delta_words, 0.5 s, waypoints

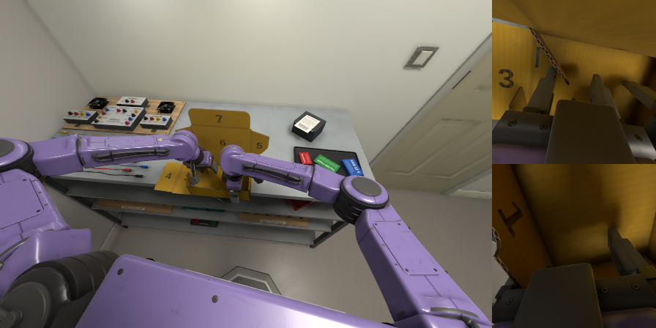R -37 616 345, 1 100 9, 10 -9 99, 93. L -153 578 413, 18 95 26, 98 -16 -10, 50. Base. Head 13 53. Camera 1476, 0 80 61, 100 0 0

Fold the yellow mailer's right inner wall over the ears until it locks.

R left 1 down 16 away 1 tipnear 3 ccw 1 open 1 L right 26 up 4 away 29 tipaway 10 ccw 1 tipright 6 close 1 B500500499 E499499
